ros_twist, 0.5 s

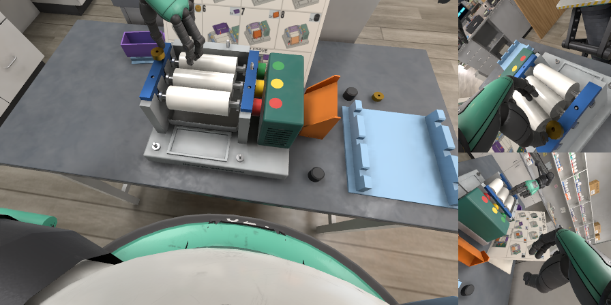R 474 -272 1123, 46 20 -87, 10 96 27, 33, tips 15 23 125, 23 71 125, 6 71 125, -10 40 66, -22 39 60. L 451 177 1005, -1 0 -100, 34 94 -1, 66, tips 11 -3 124, 24 -84 126, 6 -84 125, -10 -40 66, -21 -39 59. Base. Head 9 60. Camera 108 10 1297, 40 8 -91, 15 -99 -2

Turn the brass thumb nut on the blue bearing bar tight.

right_twist: {linear: {x: 0.000, y: 0.000, z: 0.000}, angular: {x: 0.00, y: 0.00, z: 0.00}}
right_gripper: {position: 0.033}
right_thumb: {thumb_x: 0.000, thumb_y: 0.000, thumb_z: 0.000}
right_index: {index_x: 0.000, index_y: 0.000, index_z: 0.000}
right_middle: {middle_x: 0.000, middle_y: 0.000, middle_z: 0.000}
right_ring: {ring_x: 0.000, ring_y: 0.000, ring_z: 0.000}
right_little: {little_x: 0.000, little_y: 0.000, little_z: 0.000}
left_twist: {linear: {x: -0.055, y: 0.034, z: 0.001}, angular: {x: 0.00, y: 0.00, z: 0.00}}
left_gripper: {position: 0.058}
left_thumb: {thumb_x: 0.009, thumb_y: -0.007, thumb_z: 0.000}
left_index: {index_x: 0.000, index_y: 0.000, index_z: 0.000}
left_middle: {middle_x: 0.000, middle_y: 0.000, middle_z: 0.000}
left_ring: {ring_x: 0.000, ring_y: 0.000, ring_z: 0.000}
left_little: {little_x: 0.000, little_y: 0.000, little_z: 0.000}
cmd_vel: {linear: {x: 0.000, y: 0.000}, angular: {z: 0.000}}
head: {pan: 0.00, tilt: 0.00}
